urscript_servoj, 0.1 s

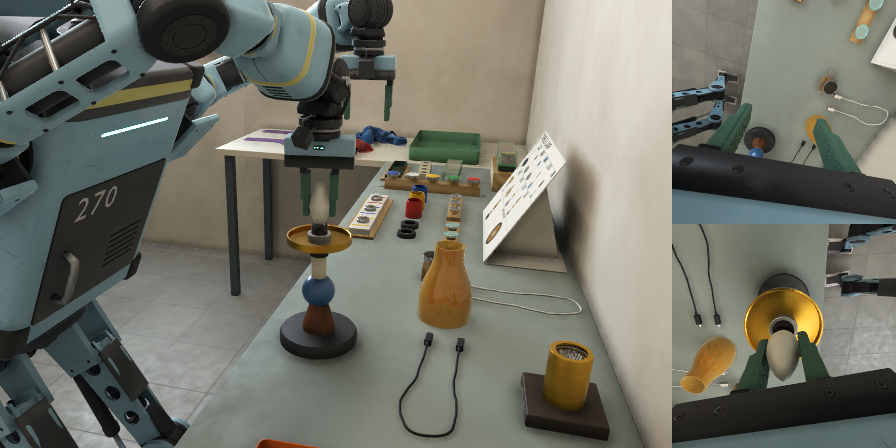R joints 147 -9 -115 84 129 -68 158, 416 108 248, 0 0 -100, -98 -18 0, 33. L joints 158 71 -111 102 108 -107 125, 426 431 361, 1 0 -100, 100 8 1, 74. Torso joints 431. Base. Camera 656 -735 529, -23 91 -33, 97 25 2
servoj([2.5709, -0.1593, -2.0013, 1.4748, 2.2499, -1.1908, 2.7568]) # right
rq_move(180) # right
servoj([2.7524, 1.2417, -1.9423, 1.7837, 1.8795, -1.8598, 2.1890]) # left
rq_move(83) # left
set_torso([0.431])
set_base([0.000, 0.000, 0.0000])

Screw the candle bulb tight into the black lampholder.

servoj([2.5637, -0.1554, -1.9986, 1.4772, 2.2403, -1.1920, 2.7296]) # right
rq_move(156) # right
servoj([2.7519, 1.2408, -1.9426, 1.7830, 1.8796, -1.8593, 2.1890]) # left
set_base([0.000, 0.000, 0.0001])
